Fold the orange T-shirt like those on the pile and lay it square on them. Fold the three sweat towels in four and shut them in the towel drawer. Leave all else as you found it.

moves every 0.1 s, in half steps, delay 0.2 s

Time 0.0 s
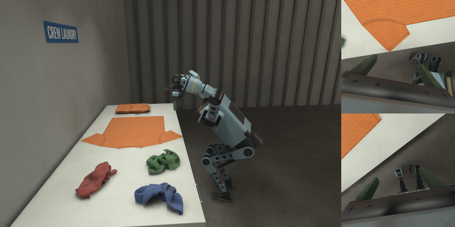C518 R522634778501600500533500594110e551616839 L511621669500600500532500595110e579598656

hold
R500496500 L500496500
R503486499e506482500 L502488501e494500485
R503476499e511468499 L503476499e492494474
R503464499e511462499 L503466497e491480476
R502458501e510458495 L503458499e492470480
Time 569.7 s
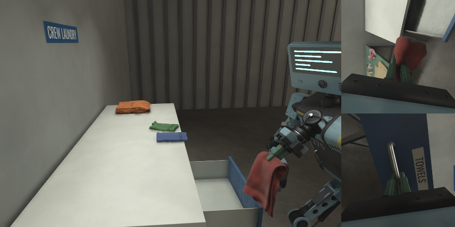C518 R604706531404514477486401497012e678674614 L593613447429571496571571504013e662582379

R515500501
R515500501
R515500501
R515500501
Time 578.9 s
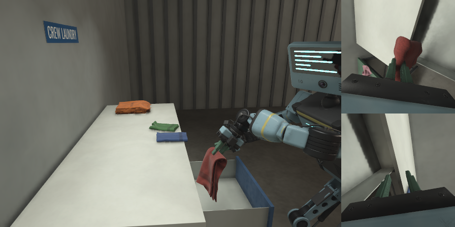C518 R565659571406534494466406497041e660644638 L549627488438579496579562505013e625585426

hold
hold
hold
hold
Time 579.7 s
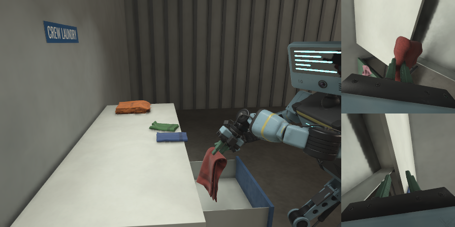C518 R565659571406534494466406497041e660644638 L549627488438579496579562505013e625585426

hold
L499510502
L499522504499502497500
L496536505499502496500
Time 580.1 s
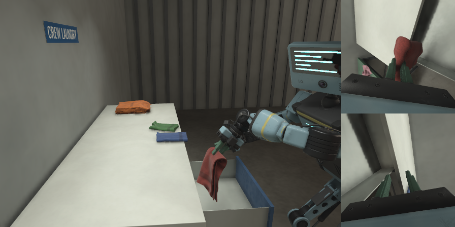C518 R565659571406534494466406497041e660644638 L549628488438579496579562505013e625586426

L494542506
L493546508501500498500
L494546506499500496500e493518515
L494548506499500496500e496516511
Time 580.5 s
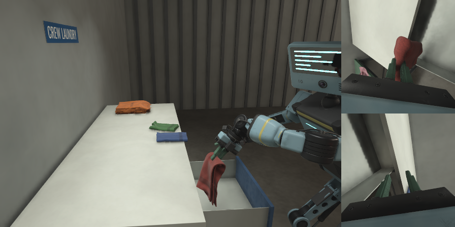C518 R565659571406534494466406497041e660644638 L547637489440580496580560505013e623590428

L494546506501500496500
L490546503501500496500
L489546502499500496500
L489544502499500496500
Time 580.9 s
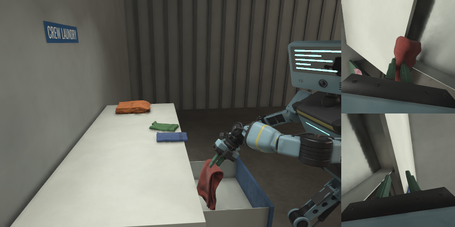C518 R565659571406534494466406497041e661644638 L546647490443582497582558505013e622595430

L490544503499500496500
L495548502501500496500
L497548501501500496500
L498546499499500496500
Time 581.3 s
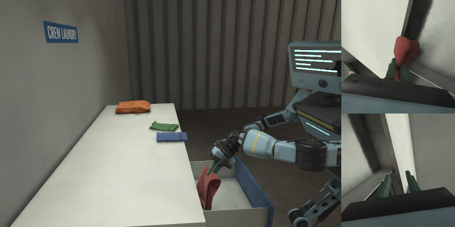C518 R565659571406534494466406497041e660644638 L543658491445584496583555505013e621601434

L502546501500502494500e497518509
L506546500500500494500
L513542500500500494500
L525534502502500494500
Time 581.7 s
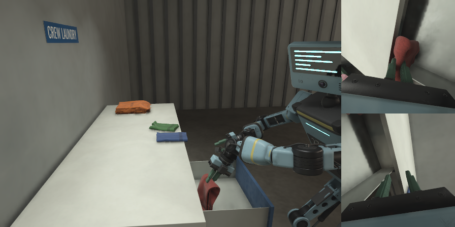C518 R565659571406534494466406497041e660644638 L544668491448586496585552505013e621606435

L538530500502500494500
L542524500500500494500
L542522500500500494500
L544522502500500494500
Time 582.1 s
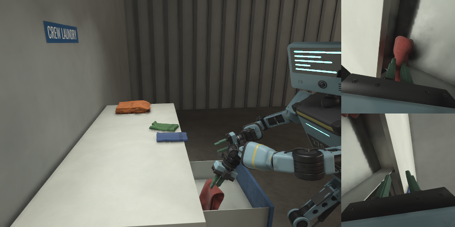C518 R565659571406534494466406497041e660644638 L551675491452587497587548506013e622609432

L544522502500500494500e505500487
L544524502501500492500
L541526503501500492500
L537532502499500491500
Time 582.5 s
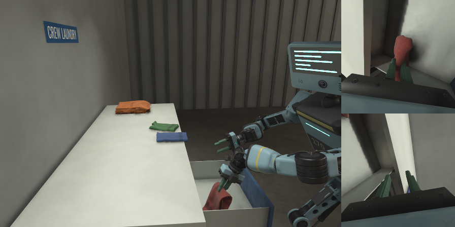C518 R565658571406534494466406497041e660644638 L560680492455590497589545506013e623610429

L535532501501500492500
L534536501501500492500
L529538501500500494500
L527540503501500492500
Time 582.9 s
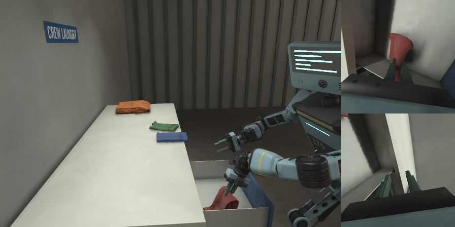C518 R565659571406534494466406497041e660644638 L568687492461592498592539506013e623614428

L527540503501500492500
L523542501501500492500e501516504
L520544503500500494500
L518544502500500494500
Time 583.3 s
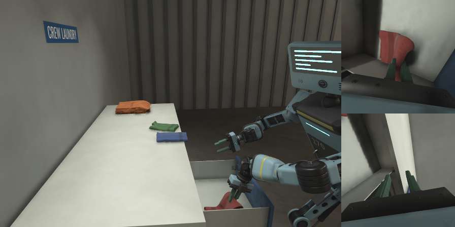C518 R565659571406534494466406497041e660644638 L574697492466594498594534506012e624619428

L517544499501500492500
L515546499501500492500
L512544502500500494500
L508534501
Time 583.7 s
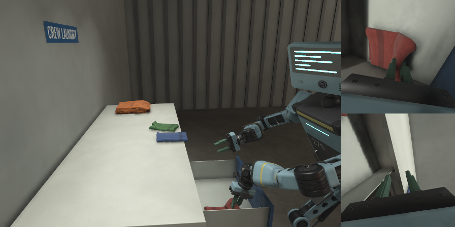C518 R565659571406534494466406497041e660644638 L578707493471596498595529506012e625624430

L506524500501500496500
L503512499
L502504501
hold
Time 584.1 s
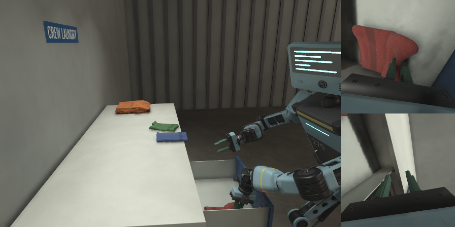C518 R565659571406534494466406497041e660644638 L579712493473596498596527506012e625628431

hold
L502494501499500496500
L504486499500500494500
L508478501501500492500
L513474500500500487500
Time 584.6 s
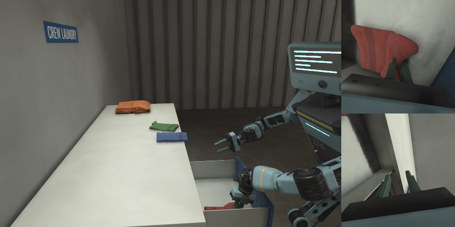C518 R565659571406534494466406497041e660644638 L579711493475597498597525506012e625627431

L515470501501500485500e495478496
L516472501501500485500
L521474501501500485500
L523476501501500484500
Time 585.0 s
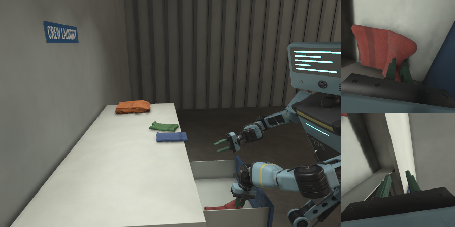C518 R565659571406534494466406497041e660644638 L583705493484599499598516506012e624623430

L523480501502500482500
L523486501499500483500
L516502501500500487500
L511520499501500492500
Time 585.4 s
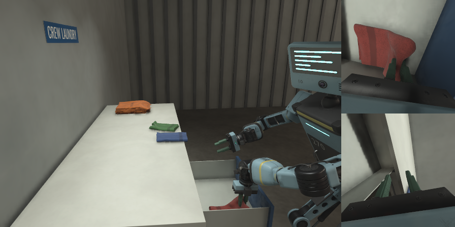C518 R565659571406534494466406497041e660644638 L588700493496600500600504506012e624621429

L506530500
L504530501501500498500
L502530501
L502530501
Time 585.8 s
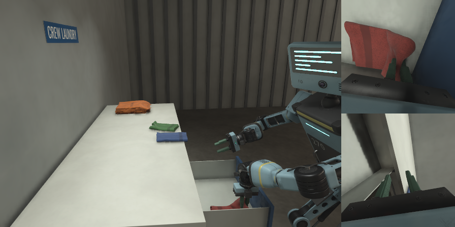C518 R565659571406534494466406497041e660644638 L589706493500600500600500506012e625625430

L500524500
L500516500
L500508500
hold
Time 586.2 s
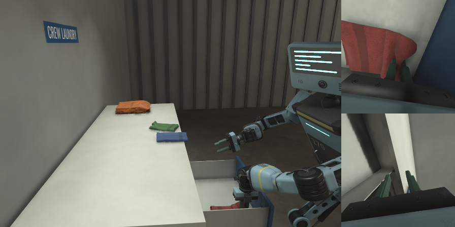C518 R565659571406534494466406497041e660644638 L589711493500600500600500506012e626628431

hold
L501496498500500500510e498492499
L501490498500500500534e496488501
L498486499
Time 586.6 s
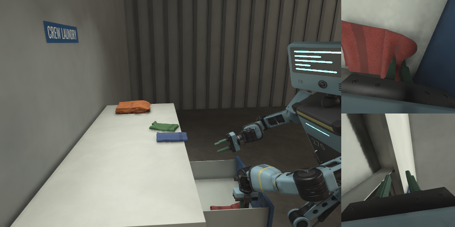C518 R565659571406534494466406497041e660644638 L590711493500600500600500506022e625628431

L500488500501500498534
L500486500
L498484499498500499524
L497478501
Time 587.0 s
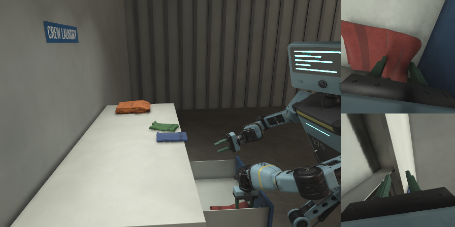C518 R565659571406534494466406497041e660644638 L589708493500600500600500506070e625626431

L497474501
L496468499501500503500
L494462500501500504500
L491458501500500506500
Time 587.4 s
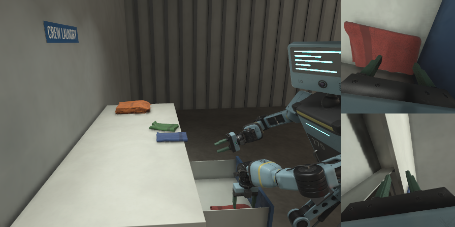C518 R565659571406534494466406497041e660644638 L589702493499600500600501506084e625623430

L490458499499500508500
L488462498500500506500
L490470499499500504500e497476497
L496484501499500502500
